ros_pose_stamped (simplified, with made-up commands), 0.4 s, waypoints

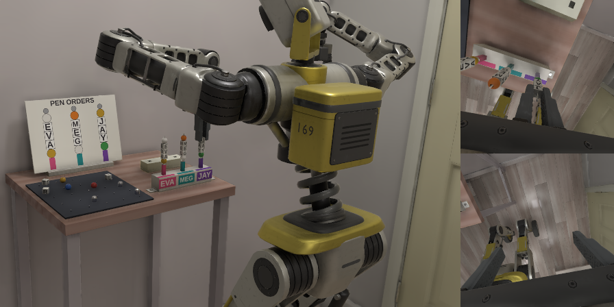R 278 -275 271, 0 0 -100, 0 -100 0, 110. L 375 32 128, 0 0 -100, 14 -99 0, 13. Base. Camera -796 860 501, 75 -60 -28, -61 -79 6
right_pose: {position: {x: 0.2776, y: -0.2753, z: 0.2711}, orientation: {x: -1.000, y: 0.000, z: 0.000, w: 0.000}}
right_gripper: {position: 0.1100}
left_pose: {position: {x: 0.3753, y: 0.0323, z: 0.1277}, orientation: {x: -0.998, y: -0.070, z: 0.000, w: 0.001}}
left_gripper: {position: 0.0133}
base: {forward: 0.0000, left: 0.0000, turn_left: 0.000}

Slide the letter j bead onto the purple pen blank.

left_pose: {position: {x: 0.3752, y: 0.0321, z: 0.1269}, orientation: {x: -0.998, y: -0.070, z: -0.001, w: 0.001}}
left_gripper: {position: 0.0253}
